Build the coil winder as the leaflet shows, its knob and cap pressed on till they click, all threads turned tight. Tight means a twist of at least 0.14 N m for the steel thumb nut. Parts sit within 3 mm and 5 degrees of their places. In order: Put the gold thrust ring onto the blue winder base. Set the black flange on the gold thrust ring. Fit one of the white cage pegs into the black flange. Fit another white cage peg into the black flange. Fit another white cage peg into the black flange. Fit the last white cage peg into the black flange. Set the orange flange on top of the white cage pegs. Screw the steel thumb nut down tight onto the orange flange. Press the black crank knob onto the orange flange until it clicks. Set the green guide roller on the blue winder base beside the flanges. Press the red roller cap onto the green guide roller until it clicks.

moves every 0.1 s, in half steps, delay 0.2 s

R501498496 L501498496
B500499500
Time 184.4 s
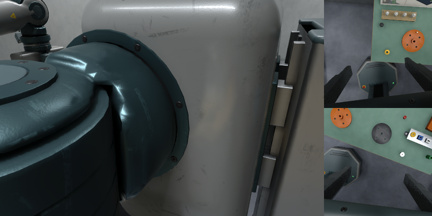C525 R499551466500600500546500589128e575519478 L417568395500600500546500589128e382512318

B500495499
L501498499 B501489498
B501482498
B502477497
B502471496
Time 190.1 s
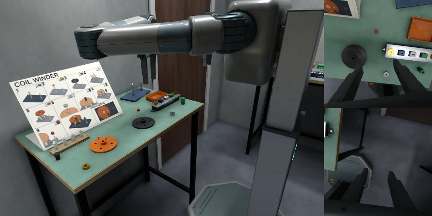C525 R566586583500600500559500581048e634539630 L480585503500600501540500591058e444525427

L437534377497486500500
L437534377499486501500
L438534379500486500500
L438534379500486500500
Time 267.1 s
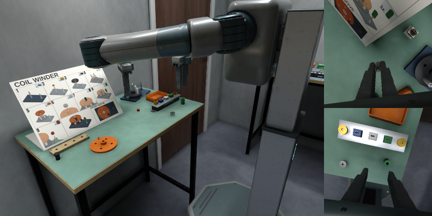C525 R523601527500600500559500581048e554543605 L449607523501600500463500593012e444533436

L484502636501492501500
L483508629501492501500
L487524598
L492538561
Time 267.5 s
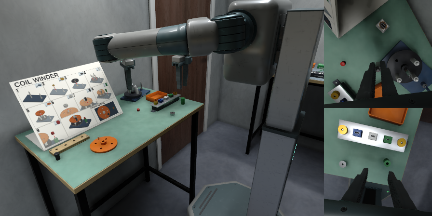C525 R523601528500600500559500581048e554543605 L448607549501600499458501591012e450534464

L495534526
hold
hold
hold
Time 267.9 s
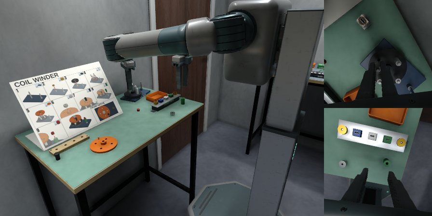C525 R523601528500600500559500581048e554543605 L447612557500600500457501590012e454536472

hold
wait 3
L500498497
hold
hold
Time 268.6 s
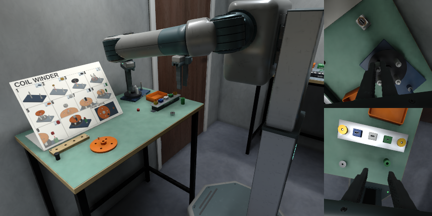C525 R523601528500600500559500581048e555543605 L446613557500600500457500590012e454537472

hold
L501502499
L501506501
L501512501
L501516501
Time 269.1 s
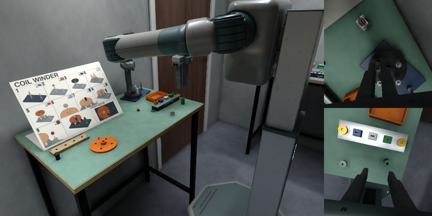C525 R523601528500600500559500581048e554543605 L446613557500600500457500590012e454537472

L500516500
L501512499
L501506499
hold
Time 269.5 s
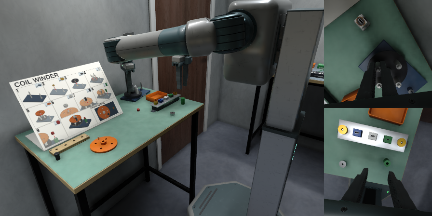C525 R523601528500600500559500581048e554543605 L446616557500600500457500590012e454539473

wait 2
L501500499
L501502499
L501504499
hold
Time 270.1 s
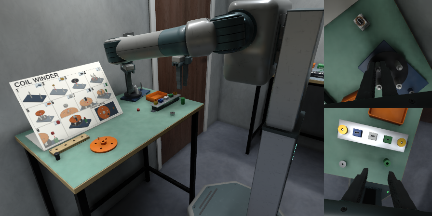C525 R523601528500600500559500581048e554543605 L446617557500600500457500590012e454539473

hold
hold
L501498499500500500513
hold
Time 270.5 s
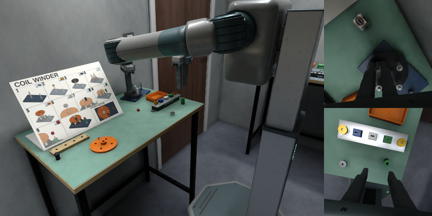C525 R523601528500600500559500581048e554543605 L446617557500600500457500590012e454539473

hold
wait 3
L504470498
L504444493500498500500
L508426469500492500500
